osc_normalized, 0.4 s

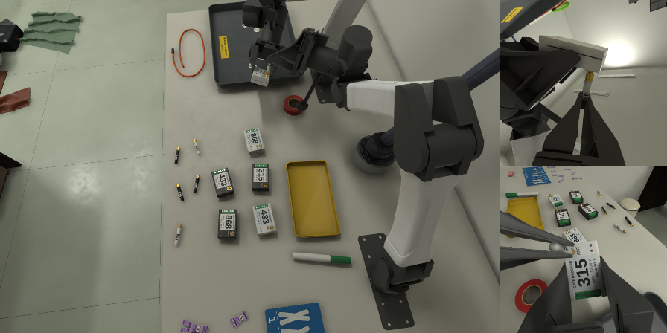R 272 -229 922, 38 80 -46, 93 -31 22, 44. L 248 -225 970, 83 -55 5, 45 73 52, 7. Camera 355 299 1477, -3 -42 -90, -99 12 -2

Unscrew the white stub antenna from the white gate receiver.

[0.016, -0.006, 0.001, 0.015, 0.029, -0.026, 0.09, 0.016, 0.031, 0.007, 0.011, -0.009, 0.055, 0.34]
